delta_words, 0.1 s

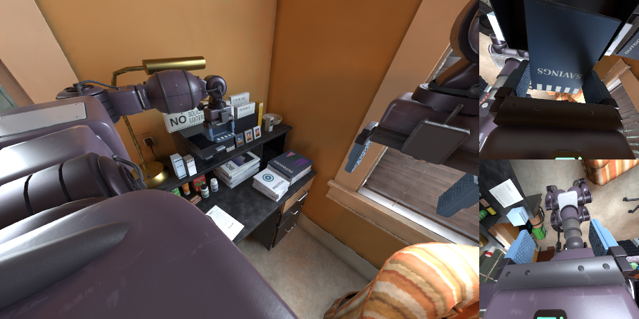R 219 156 163, 0 100 0, 66 0 -75, 94. L -77 303 579, 6 99 -8, 77 1 64, 89. Camera 772, 0 60 80, 100 0 0

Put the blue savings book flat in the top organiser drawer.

R right 0 L left 23 away 18 ccw 2 close 10
